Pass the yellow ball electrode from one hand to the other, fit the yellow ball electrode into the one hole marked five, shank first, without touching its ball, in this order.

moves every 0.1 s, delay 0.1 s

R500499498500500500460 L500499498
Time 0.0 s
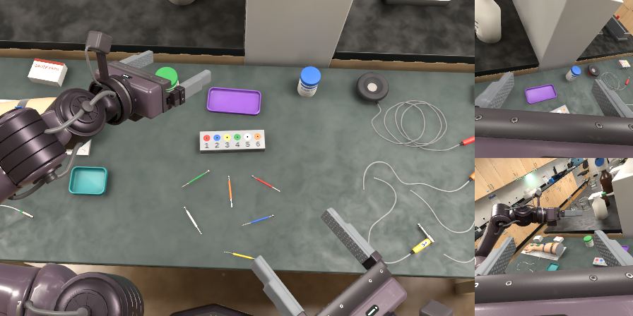C571 R518640272439507579575536555110e593698199 L477671348554550568584472453110e382666264

R499505499500498498460
R497515500500496496460
R495526501499493493460
R493535501498490490460
R492541502498489488460
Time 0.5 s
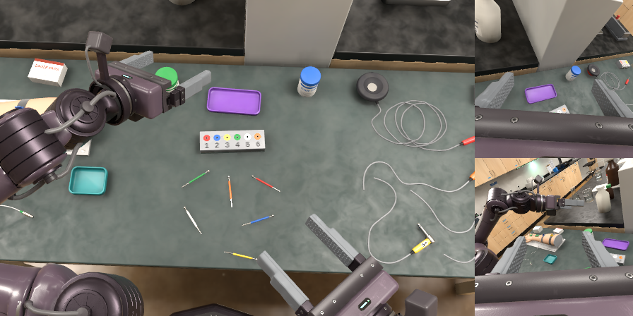C571 R516651273432515572573529562070e593702196 L477671348554550568584472453110e382666264

R492544502498488488460e502505489
R492544502498488488500e506499488
R493544502499488488500
R494544502499488488500
R493545502498488487500e505491502 L500499499
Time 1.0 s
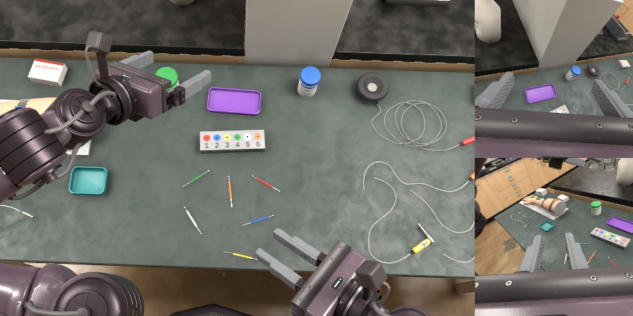C571 R512674275424532556563517576030e594703192 L477671348554550568584472453110e382666264

R493544502498488487500e508485504
R494543502498489488500
R494543502498489488500
R494544502498488487500e503483513
R495545502498488487500e502481515
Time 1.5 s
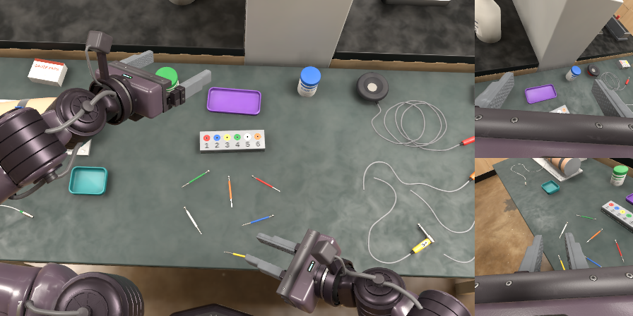C571 R508699277423552537547506588030e595698195 L477671348554550568584472453110e382666264

R496544502498488487500
R495542501498488488500e495487521
R495541501498489488500e496483521
R496534502499491490500e494486520
R498525501499493492500
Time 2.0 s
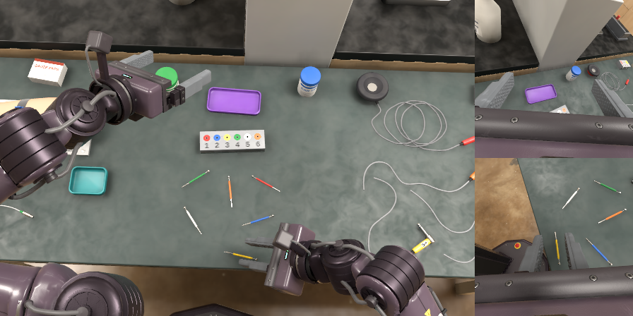C571 R505723279431570518526501597030e594689205 L477671348554550568584472453110e382666264

R499514500500496495500
R500505499
hold
R500499498
hold
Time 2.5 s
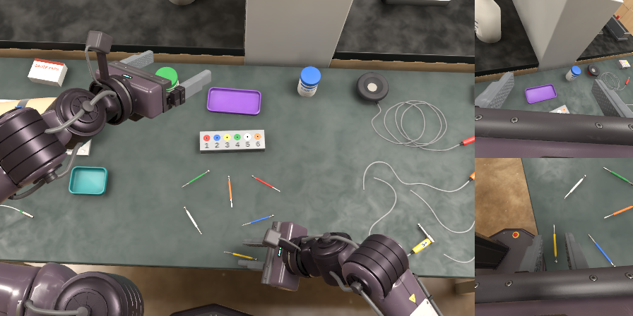C571 R505729279435574514521500598030e592687209 L477671348554550568584472453110e382666264

hold
hold
R499499498
hold
R500499498
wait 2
R494505500500500500486
R488512502500501500500
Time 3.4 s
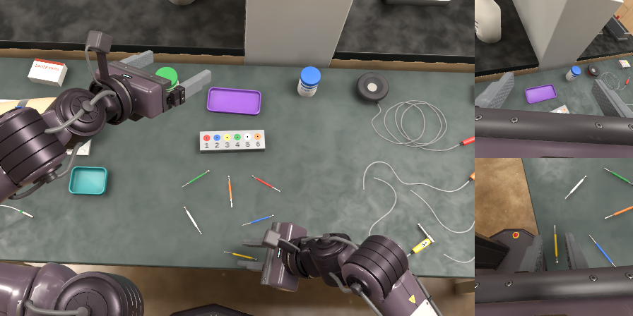C571 R505729279435574514521500598030e592687209 L477671348554550568584472453110e382666264

R487517503
R489518502
R493515500
R498510499
R500505499
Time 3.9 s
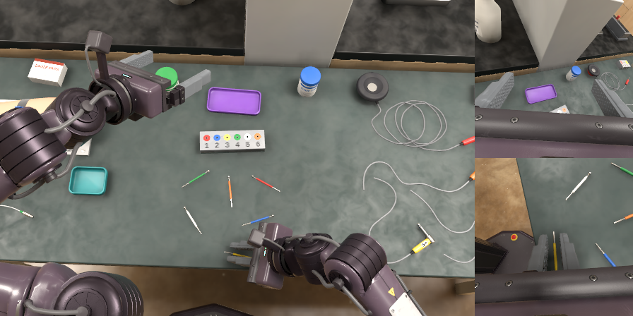C571 R499737281435574515522500598016e589692211 L477671348554550568584472453110e382666264

hold
R500500499
hold
R500500499500501500484 L500499499500500500460
L500499498500500500460
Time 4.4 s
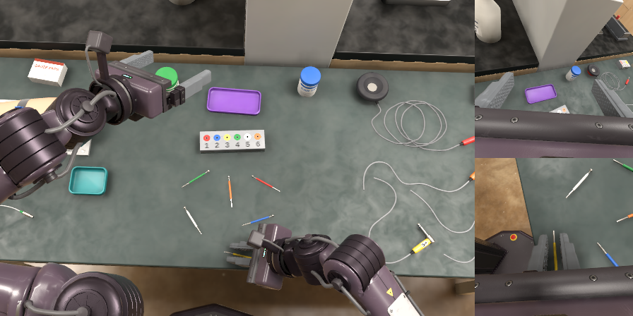C571 R499739281435574515522500597016e589692211 L477671348554550568584472453110e383666264

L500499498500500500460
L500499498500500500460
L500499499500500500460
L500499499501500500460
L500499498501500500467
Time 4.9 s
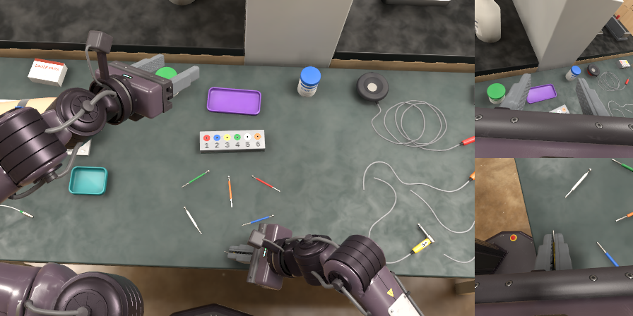C571 R499739281435574515523500597003e589692211 L477671348554550568584472453056e383666264

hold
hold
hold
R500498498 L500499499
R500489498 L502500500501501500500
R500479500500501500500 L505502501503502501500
